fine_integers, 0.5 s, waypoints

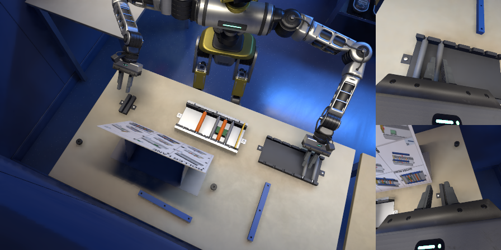R 403 -403 1002, 70 -13 -70, -18 -98 0, 30. L 532 432 875, 69 -13 -71, -20 -98 -1, 16. Base. Camera 927 -18 1979, -39 -7 -92, -21 98 1
40307,-40294,100161,28268,-2499,11775,3012,53164,43245,87513,28264,-2854,11688,1579,0,0,0

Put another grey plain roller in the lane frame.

40322,-40284,100148,28268,-2500,11775,3012,53171,43156,88745,28264,-2841,11674,0,-1,4,4
